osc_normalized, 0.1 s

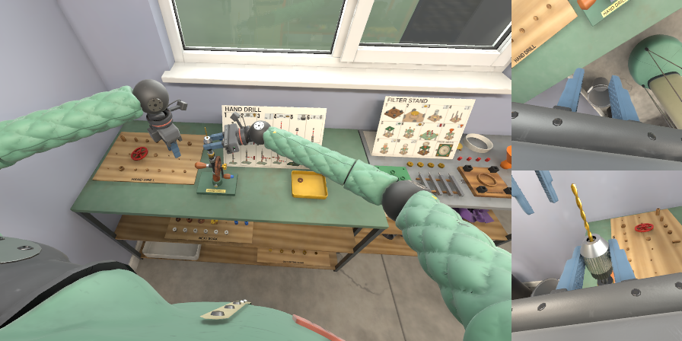R 676 356 286, -30 93 -20, 95 31 0, 32. L 570 426 337, 0 0 -100, -56 -83 0, 34. Base. Camera 137 27 897, 59 15 -79, 25 -97 0

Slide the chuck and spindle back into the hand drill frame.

[0.002, 0.001, -0.041, 0.000, 0.000, 0.000, 1.00, 0.000, 0.000, 0.000, 0.000, 0.000, 0.000, 0.38, 0.000, 0.000, 0.000]
